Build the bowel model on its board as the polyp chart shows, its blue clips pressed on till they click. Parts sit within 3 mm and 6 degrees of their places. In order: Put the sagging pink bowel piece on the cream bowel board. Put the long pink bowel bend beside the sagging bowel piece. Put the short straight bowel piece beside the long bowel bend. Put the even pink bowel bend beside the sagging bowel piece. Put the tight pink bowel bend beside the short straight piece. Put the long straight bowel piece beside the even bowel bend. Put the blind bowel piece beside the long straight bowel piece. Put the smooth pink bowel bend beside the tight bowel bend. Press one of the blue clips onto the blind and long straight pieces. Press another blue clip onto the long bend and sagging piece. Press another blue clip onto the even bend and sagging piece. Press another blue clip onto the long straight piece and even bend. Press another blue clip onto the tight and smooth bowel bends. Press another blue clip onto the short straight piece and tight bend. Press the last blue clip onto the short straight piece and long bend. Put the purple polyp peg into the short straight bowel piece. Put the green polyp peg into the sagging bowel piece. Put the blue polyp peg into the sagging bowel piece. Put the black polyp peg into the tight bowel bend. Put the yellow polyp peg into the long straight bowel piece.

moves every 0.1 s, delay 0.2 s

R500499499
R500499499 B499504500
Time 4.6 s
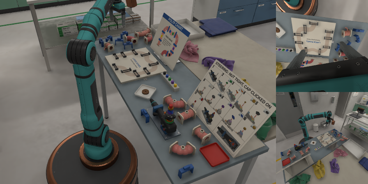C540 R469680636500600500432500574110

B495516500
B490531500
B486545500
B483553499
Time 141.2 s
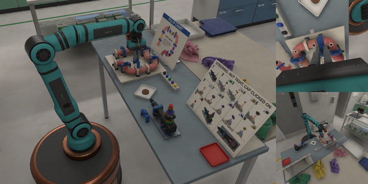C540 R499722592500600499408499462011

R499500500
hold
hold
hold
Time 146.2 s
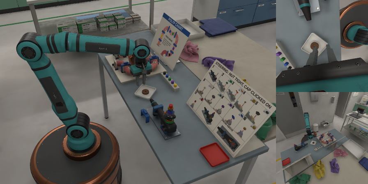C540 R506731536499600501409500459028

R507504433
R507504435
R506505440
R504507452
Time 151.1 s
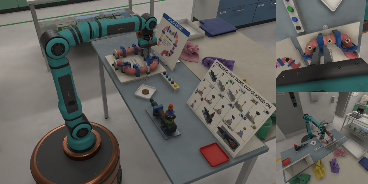C540 R516722600499600499408499461011

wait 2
R499499499
R499500499
R499504499
R499510500500501500500
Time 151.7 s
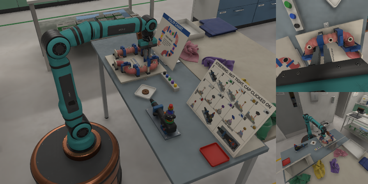C540 R516725601499600500408499461011

R499517500
R499522500
R499523499
R499522499
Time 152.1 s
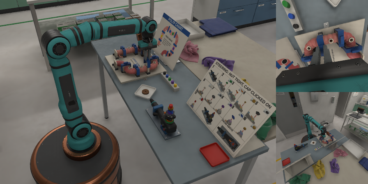C540 R516728601499600500408499461011

R499518499
R499514500
R499511500
R499510499
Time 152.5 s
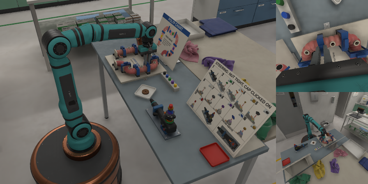C540 R516736601499600500408499462011

R499504499500500500500
R499497499
R499495499
hold
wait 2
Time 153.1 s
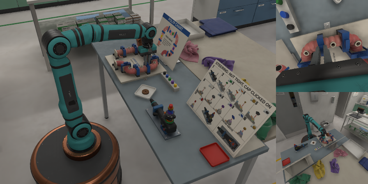C540 R516737601500600500408500462011

R499495499500500500517
hold
hold
hold
R500494500
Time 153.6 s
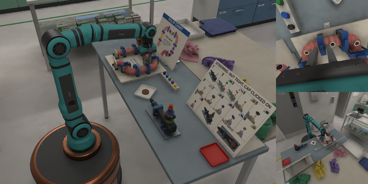C540 R516735601500600500408500462028

R500484499
R506478493500504500500
R517479483500510500500
R528487474500516500500
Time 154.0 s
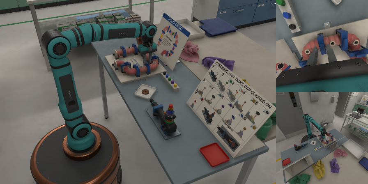C540 R516733601499600500408500462028

R535496468500520500500
R537504465500522500500
R538509464499523499500
R538512463499523499500
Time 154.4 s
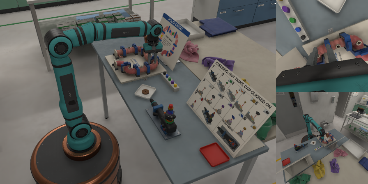C540 R526729593499600501402499479028

R538513464499522499500
R538513464499522500500
R538513464499522500500
R537513465499522499500
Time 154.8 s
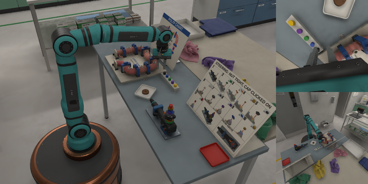C540 R539733580499600501400499506028

R534512468500520499500
R526512475500516499500
R517515484500510499500
R508514491499505499500
